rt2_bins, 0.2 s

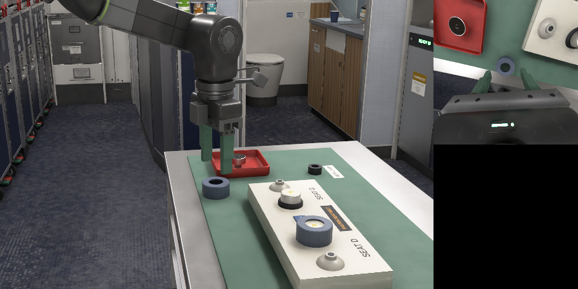R 442 312 74, 0 0 -100, 57 -82 0, 65. Camera 547 -599 416, -11 94 -32, 99 11 -1

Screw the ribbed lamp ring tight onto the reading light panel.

0 128 128 125 128 128 128 104
